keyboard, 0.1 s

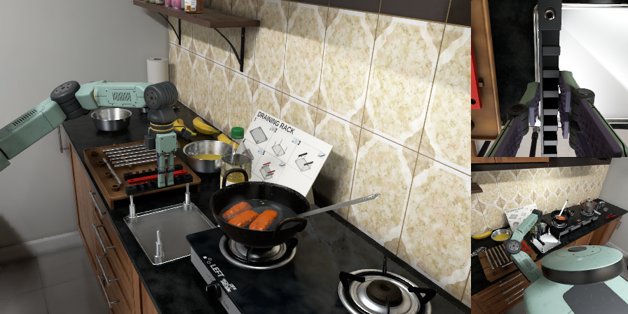R -187 575 1173, 0 100 0, 50 -1 -87, 19. Base. Camera 699, 1 39 92, 100 -4 0

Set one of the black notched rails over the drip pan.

> f2 s1 x9
